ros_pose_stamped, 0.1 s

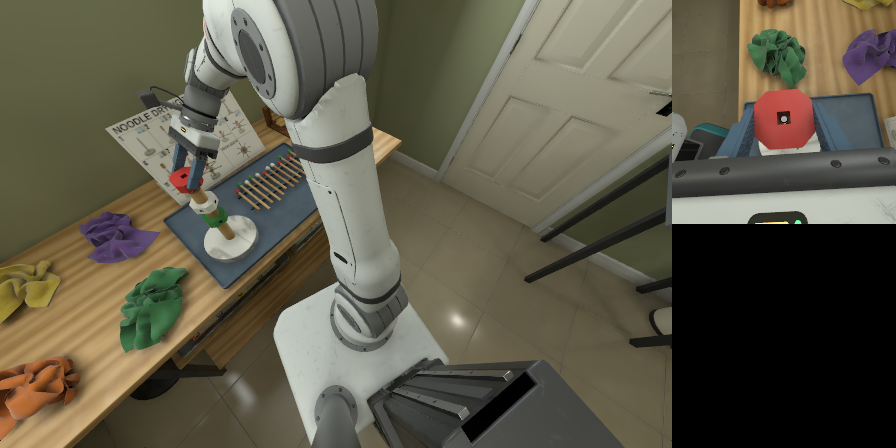R 483 246 299, -24 63 -74, 93 36 0, 58. Base. Camera -14 117 673, 48 -26 -84, -47 -88 0
pose: {position: {x: 0.4834, y: 0.2462, z: 0.2987}, orientation: {x: -0.527, y: -0.771, z: -0.204, w: 0.296}}
gripper: {position: 0.0576}
base: {forward: 0.0000, left: 0.0000, turn_left: 0.000}

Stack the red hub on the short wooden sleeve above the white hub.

pose: {position: {x: 0.4836, y: 0.2463, z: 0.2924}, orientation: {x: -0.526, y: -0.771, z: -0.204, w: 0.296}}
gripper: {position: 0.0478}
base: {forward: 0.0001, left: 0.0000, turn_left: 0.000}
